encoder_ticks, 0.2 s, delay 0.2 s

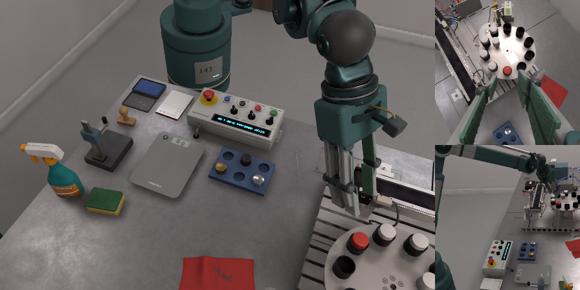R joints 3 25 116 7 64 165, 1001 -18 330, 44 8 -90, 19 -98 0, 54. Torso joints 138. Camera 1235 -406 936, -58 23 -78, 38 93 0
2081,2330,3371,2122,2779,3923,54,138

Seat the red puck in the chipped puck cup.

done
